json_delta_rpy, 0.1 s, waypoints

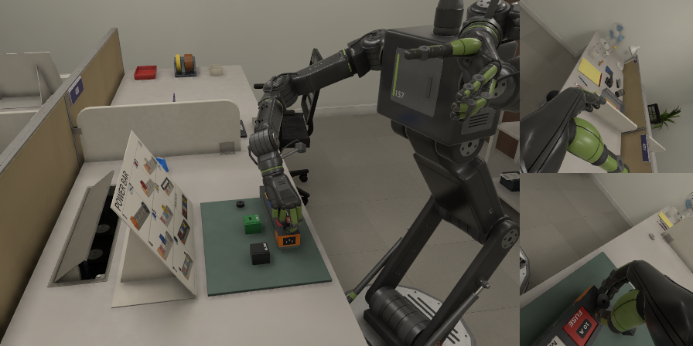R 452 -14 76, 1 -1 -100, -4 100 -1, 18, tips 15 30 124, 24 63 125, 7 63 124, -10 41 58, -21 41 52. L 421 369 557, 99 -6 -14, -1 -94 34, 96, tips 15 12 123, 21 -106 124, 4 -106 125, -13 -107 122, -28 -104 102. Base. Camera 929 848 734, -37 -81 -46, -90 43 -1

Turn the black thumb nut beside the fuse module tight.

{"right": {"position": {"x": -0.1, "y": -0.1, "z": -1.3}, "rotation": {"roll": 0.6, "pitch": 0.3, "yaw": -29.3}, "grip": 0.04, "thumb": {"thumb_x": 1.8, "thumb_y": 11.9, "thumb_z": -3.0}, "index": {"index_x": -1.4, "index_y": -7.5, "index_z": -2.1}, "middle": {"middle_x": -1.0, "middle_y": -3.0, "middle_z": -1.0}, "ring": {"ring_x": 0.0, "ring_y": 0.5, "ring_z": -1.5}, "little": {"little_x": 0.3, "little_y": 0.1, "little_z": -0.4}}, "left": {"position": {"x": 0.9, "y": 0.5, "z": -0.5}}, "base": {"forward": 0.4, "left": 0.6, "turn_left": 0.0}}
